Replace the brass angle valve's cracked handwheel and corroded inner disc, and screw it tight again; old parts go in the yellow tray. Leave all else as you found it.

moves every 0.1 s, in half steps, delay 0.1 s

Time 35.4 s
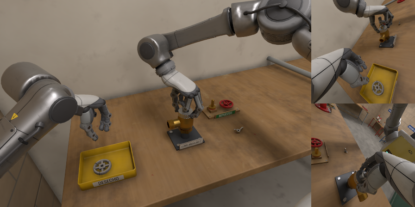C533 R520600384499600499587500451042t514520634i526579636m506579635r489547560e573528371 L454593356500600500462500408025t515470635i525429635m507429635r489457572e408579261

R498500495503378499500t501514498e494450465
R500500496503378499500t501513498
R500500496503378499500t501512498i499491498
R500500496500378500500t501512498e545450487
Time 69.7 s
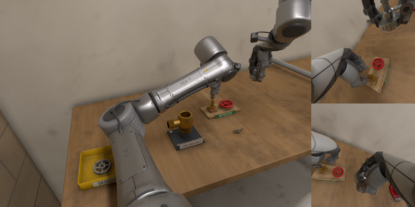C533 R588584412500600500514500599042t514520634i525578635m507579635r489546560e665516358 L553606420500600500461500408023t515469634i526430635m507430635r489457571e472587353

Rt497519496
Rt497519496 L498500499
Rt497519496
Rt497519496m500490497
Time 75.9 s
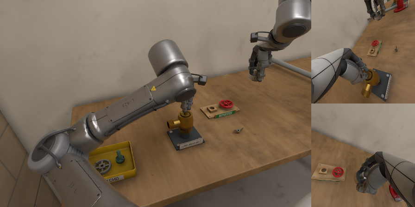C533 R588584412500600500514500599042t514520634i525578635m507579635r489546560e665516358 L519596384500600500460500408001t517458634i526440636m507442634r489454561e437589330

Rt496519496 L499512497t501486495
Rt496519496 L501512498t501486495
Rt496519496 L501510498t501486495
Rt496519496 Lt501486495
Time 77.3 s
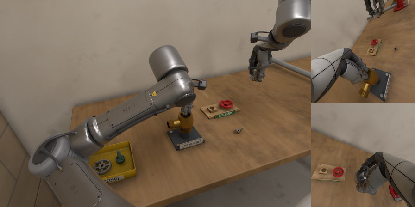C533 R588584412500600500514500599042t514520634i525578635m507579635r489546560e665516358 L519599384500600500460500408001t517458634i526440636m507442634r489454561e437592330

Rt496519496
R497498497500498500500t496519496 Li500499500m500499500
R479498489500488500500t496519496 Lt500501500i500499500m500498500
R455498478500478500500t496519496 L501500498500498500500t500502500i500497500m500496501
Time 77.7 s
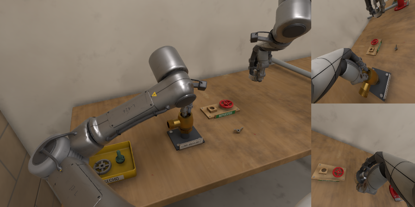C533 R588584412500600500514500599042t514520634i525578635m507579635r489546560e665516358 L519600384500600500461500408004t517460634i527438636m507441634r489454561e437592330

R429498467500470500500t496519496 L501490498t499506500i500492500m500491501r500501503
R410498461500466500500t496519496 L501478498t499509499i499488499m500488500r500502506
R401496457500462500500t496519496e445484522 L499466497t499507500i499492499m500492500r500503507
R399496456502460501500t496519496e440484522 L495458496i499498500r500501506
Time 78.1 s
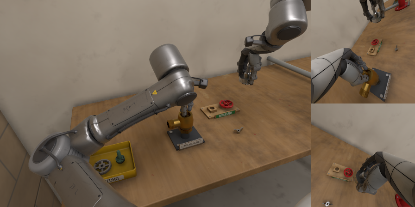C533 R575585407501600500495500600042t514520634i525578635m507579635r489546560e659515362 L519598384500600500462500408018t516466634i526431636m507432635r489455564e437590330

R399496456501460503500t496518496e440488522 L478454495r500501504
R399498456499460502500t496518496e439494524 L457454494i500502500r500500503
R397498455499460502500t496519496e437498525 L425466491
R397498455499460502500t496519496e432500525 L403478488t500502500i500499500m500499501
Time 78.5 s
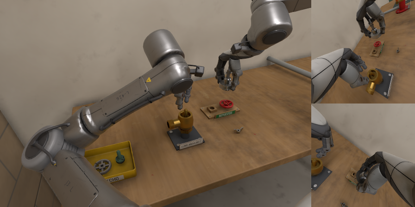C533 R554584398501600500467500594042t514520634i525578635m508579635r489546560e647512366 L515589383500600500462500408025t515470634i525429636m507429635r489457570e435584329

R397496455499464502500t496519496e429500523 L390488487t499505500i500495500m500495501
R399498456499466502500t496519496e426504520 L390492487t499507500i500492500m500493500
R403506458499472502500t496519496e420504518 L390494487i500494500
R410516461502480501500t496519496 L390494487
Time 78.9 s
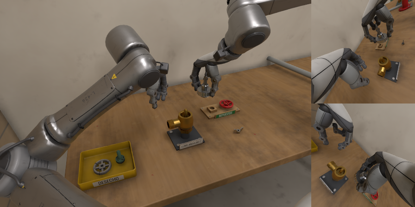C533 R533584390501600500444500583042t514520634i525578635m508579635r489546560e632512371 L494586381500600500462501408034t514474634i525424635m507424636r489456571e423584314

R436528472501490503500t496519496 L390492487
R464536482t496519496 L390494487
R490524493499498502500t496519496 L394494488
R499508497t496519496 L394494488
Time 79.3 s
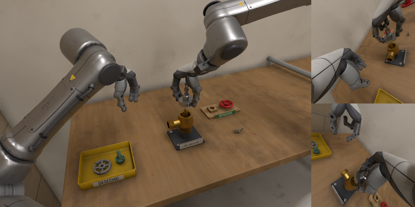C533 R519590384500600500436500577042t514520634i526578635m508579635r489546560e618513373 L471585379501600500462501408039t514477634i525422635m507422635r489456571e415583298

R503498499t496519496 L395492487
Rt496519496 L397494486
Rt496519496 L415496489
Rt496519496 L438496492
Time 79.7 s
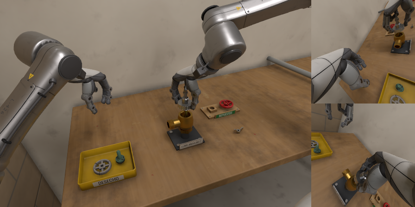C533 R519591384500600500436500577042t514520634i526578635m508579635r489546560e618514374 L449584377501600500461501408039t514477634i525422635m507421635r489456571e411582286

Rt496519496 L467496495
Rt496519496
Rt496519496
Rt496519496
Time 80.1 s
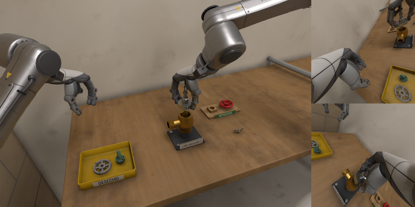C533 R519591384500600500436500577042t514520634i526578635m508579635r489546560e618514374 L440583376501600500462501408039t514477634i525422635m507421635r489456571e410581282

Rt496519496
Rt496519496 L503500499
Rt496519496 L504500500
Rt496519496 L506500501
Rt496519496
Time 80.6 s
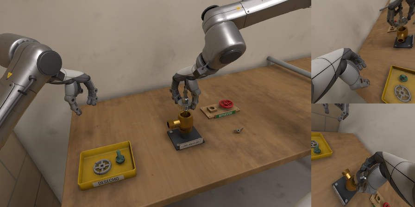C533 R519591384500600500436500577042t514520634i526578635m508579635r489546560e618514374 L440583376500600500462500408039t514477634i525422635m507421635r489456571e410581283

Rt496519496
Rt496519496
Rt496519496
R503500499t496519496
R505504498t496519496
R505508498t496519496
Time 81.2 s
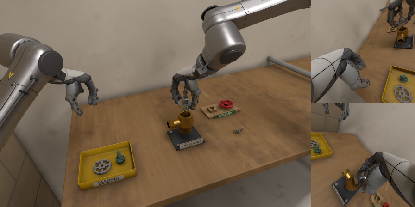C533 R519592384500600500436500577042t514520634i526578635m508579635r489546560e618514374 L441583376500600500462500408039t514477634i525422635m507421635r489456571e410581283

R503508497t496519496
R501510498t496519496
R501510498t496519496
R503510499t496519496
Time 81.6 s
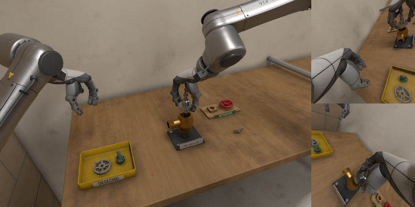C533 R519594384500600500436500577042t514520634i526578635m508579635r489546560e618515374 L441583376500600500462500408039t514477634i525422635m507421635r489456571e410581283

R503508497t496519496
R503510497t496519496
R501510498t496519496
R501510498500502500500t496519496
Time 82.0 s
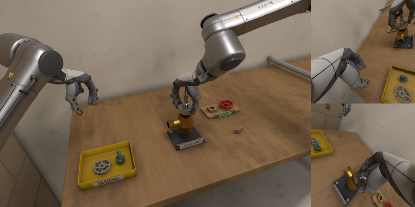C533 R519596384500600500436500577042t514520634i525578635m508579635r489546560e617515375 L441583376500600500462500408039t514477634i525422635m507421635r489456571e410581283

R503510499t496519496
R503510499t496519496
R503510499t496519496
Rt496519496
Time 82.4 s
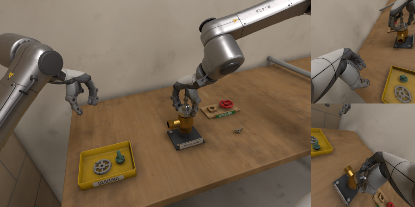C533 R519599384500600500436500577042t514520634i525578635m508579635r489546560e616516376 L441583376500600500462500408039t514477634i525422635m507421635r489456571e410581283

Rt496519496
R502498496t496519496m500489496
Rt496519496
Rt496519496i499490498
Rt496519496
Rt496519496
Rt496519496
R502498496502512501500t496519496
R502500495502534501500t496520496
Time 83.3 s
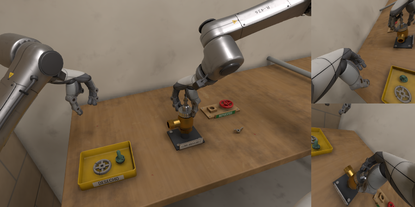C533 R519599384500600500437500577042t514520634i526578635m508579635r489546560e616517376 L441583376500600500462500408039t514477634i525422635m507421635r489456571e410581283

R501502494501566503500t496519496
R501502494499598502500t496519496
R501502494500618500500t496519496i498490498e378476460
R501502494501626498500t496519496m499488497
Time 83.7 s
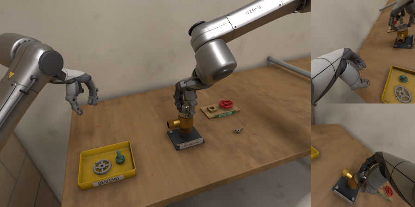C533 R519599384499600500474500596042t514521634i526578635m508580635r489546560e605512372 L441583376500600500462500408039t514477634i525422635m507421635r489456571e410581283

R501502494501628498500t497519496i498489498
R502502495500628500500t497519496m499487497e399526477
R502502495500628500500t496519496m500486496
R502502495500628500500t496518496
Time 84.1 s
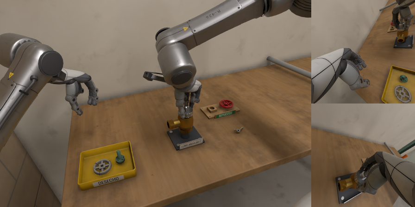C533 R519599384499600500558500581042t514522634i526579635m508580635r489546560e583513366 L441583376500600500462500408039t514477634i525422635m507421635r489456571e410581283

R502502495498628499500t496518496m499487496
R501502494497626501500t496518496e465556520
R501502494497626501500t496518496
R501502494499628502500t496518496
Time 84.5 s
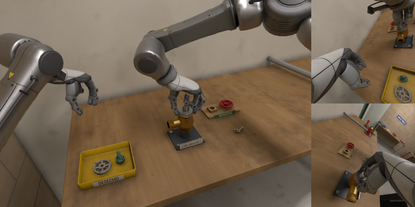C533 R520599384499600501600501505042t514521634i526579635m508580635r489546560e572523367 L441583376500600500462500408039t514477634i525422635m507421635r489456571e410581283

R501502494497628501500t497518496e525544537
R501502494497626501500t497519496
R501502494499626502500t497520496
R500502496498628504500t497520496e585496535
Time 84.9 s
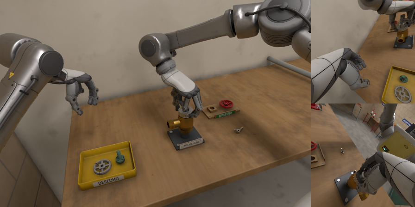C533 R520599384500600501567501426042t514520634i526578635m508579635r489546560e577531374 L441583376500600500462500408039t514477634i525422635m507421635r489456571e410581283

R500502496498628504500t497521496m499489497
R500502496498628504500t497521495
R499502497498628504500t497521495i498491498m500490497e613462506
R499500497498628504500t497522495
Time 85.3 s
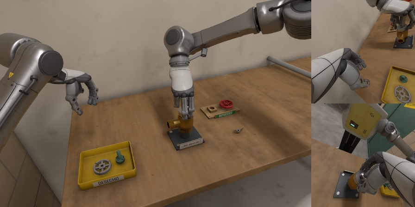C533 R520600383501600502485502401042t513519634i526577635m508578635r489546560e596527380 L441583376500600500462500408039t514477634i525422635m507421635r489456571e410581283

R501500498498612504500t498522496m500491498
R501500498498588504500t498523495
R501502498500556504500t499512498i500496499m500495499
R501502498501526503500t500499500i501500500m500500499
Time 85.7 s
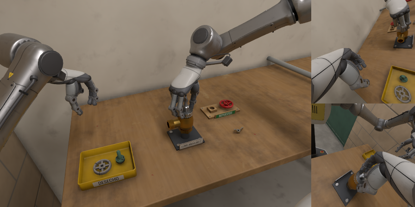C533 R519600383501600500419501441042t513519634i525576635m508578635r489546560e613518377 L441583376500600500462500408039t514477634i525422635m507421635r489456571e410581283

Ri500501500
Rm500501500
R503502499500488500500t500500499i499501500m500501500
R503500499500466500500t500499500i500502500m500502500
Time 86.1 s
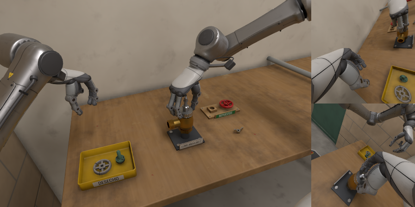C533 R519600383500600501413500451045t513517634i526578635m508579634r489546560e615516376 L441583376500600500462500408039t514477634i525422635m507421635r489456571e410581283

R503502499500434500500t499496500i500505500m500504500
R501500498500400500500i500504500e427548523
R501502498501380498500t500498500i500504500m500504500r500499502
R499500497501374498500t500502500i500503500m499502500r500499506
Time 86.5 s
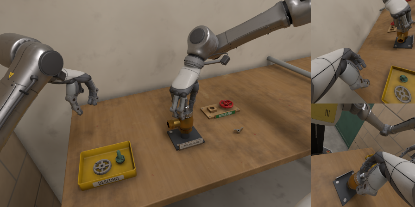C533 R520600383499600501441500419053t513513634i525582635m508583635r489546560e608523379 L441583376500600500462500408039t514477634i525422635m507421635r489456571e410581283

R501500498501374498500r500497507
R501500498501372498500m499501500r500498507e385528478
R501500498502372496500t500501500r500499505
R502498496502372496500
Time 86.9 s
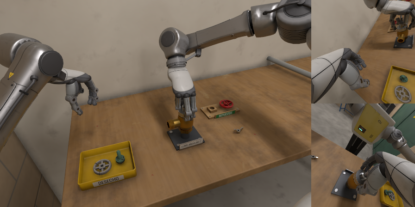C533 R519600384498600500525501403054t513515634i525585635m507585635r489543567e587531379 L441583376500600500462500408039t514477634i525422635m507421635r489456571e410581283

R502498496503372497500r500500502
R503498499503372497500e449468458
R501498498503372497500
R501498498503372497500
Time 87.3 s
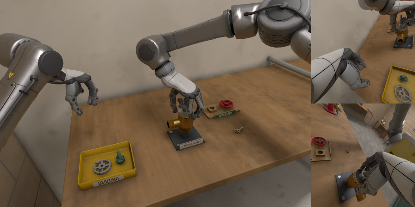C533 R519600383498600500591502460054t513515634i525585635m507586635r489543571e573529372 L441583376500600500462500408039t514477634i525422635m507421635r489456571e410581283

R503498499503372497500e512446473
R503498499503372499500
R503496499503372499500
R503496499503374499500e566454498
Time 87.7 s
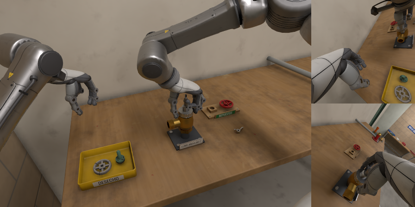C533 R519600383499600500589501546054t513515634i525585635m507586635r489543571e575519366 L441583376500600500462500408039t514477634i525422635m507421635r489456571e410581283

R503498499502374501500
R502498496502372501500
R503498499502372501500e612494529
R503498499500372500500
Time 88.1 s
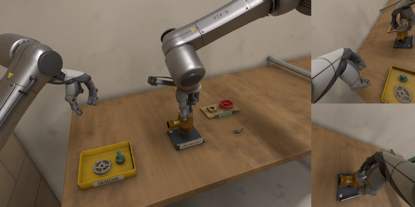C533 R519600383500600500520500598054t513515634i525585635m507586635r489543571e591512369 L441583376500600500462500408039t514477634i525422635m507421635r489456571e410581283

R503498497500388500500
R504498500501412503500
R503498499501444503500t501504500i500497500m500497500
Rt501505500i500496500m500496500
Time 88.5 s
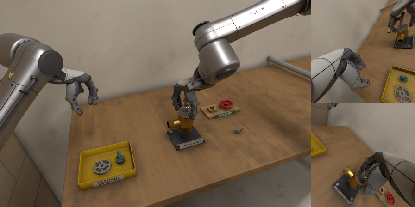C533 R519600383501600501445500583054t513515634i525585635m507586635r489543571e613516375 L441583376500600500462500408039t514477634i525422635m507421635r489456571e410581283

Rt501505500i500496500
Rt501504500i500496500m500496500
Rt500499500i500496500m500499500
Rt499500500i500501500m500501500
Rt501512498i500496499m500496499r500500499
